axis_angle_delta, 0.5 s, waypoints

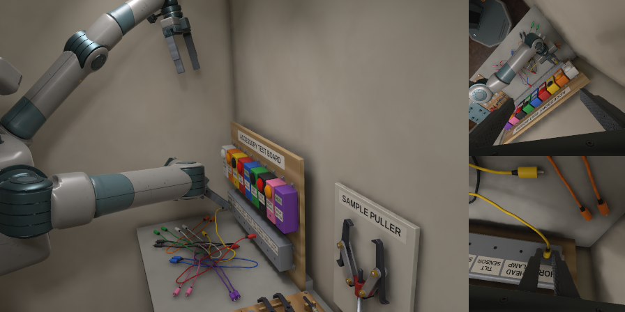R 797 68 950, 68 -26 -68, 35 94 -1, 21. L 698 90 1485, 13 -19 -97, 82 57 0, 128. Base. Camera -49 -1100 1572, 59 76 -28, 78 -62 -6

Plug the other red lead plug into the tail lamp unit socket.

right position: -0.6 0.2 0.7; rotation: 0.52 0.84 0.16 0.2; gripper: 2.0
left position: 0.0 0.0 0.0; rotation: 0.98 -0.18 0.01 0.1
base: 0.0 0.0 0.0
